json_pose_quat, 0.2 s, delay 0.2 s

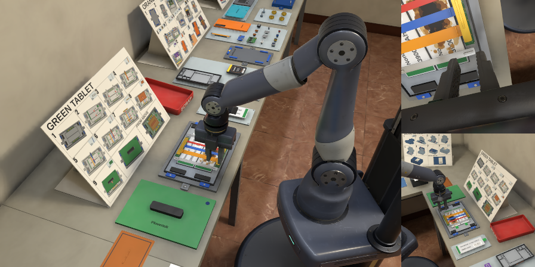R 360 -144 843, 0 0 -100, -86 50 0, 25. Camera 540 625 1673, -13 -72 -68, -98 18 0
{"arm": {"position": [0.360, -0.144, 0.843], "rotation": [0.000, 0.499, -0.867, 0.001], "gripper": 0.025}}

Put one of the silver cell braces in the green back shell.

{"arm": {"position": [0.361, -0.141, 0.812], "rotation": [0.001, 0.495, -0.869, 0.000]}}
